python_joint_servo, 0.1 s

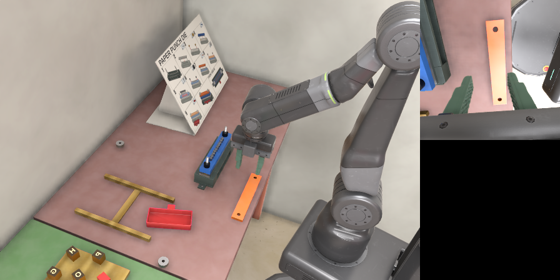R joints -17 12 117 0 51 -86, 356 20 105, 0 -1 -100, -97 -23 0, 48. Torso joints 383. Base. Camera 18 801 908, 40 -65 -65, -82 -57 7
arm.servo_j([-0.292, 0.210, 2.042, -0.008, 0.889, -1.503])
arm.gripper.move(0.048)
torso.move(0.383)
base.move(0.000, 0.000, 0.000)

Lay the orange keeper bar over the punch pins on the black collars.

arm.servo_j([-0.348, 0.197, 2.089, -0.001, 0.856, -1.452])
